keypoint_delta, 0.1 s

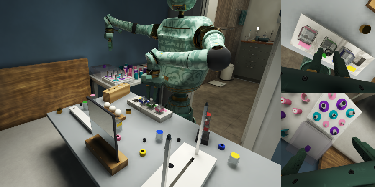R -240 219 1396, 1 100 0, 8 0 -100, 110. L 68 377 804, 0 100 0, -86 0 50, 26. Base. Camera 1275, 1 41 91, 100 -2 0

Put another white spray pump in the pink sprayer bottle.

R500500500 L499479501
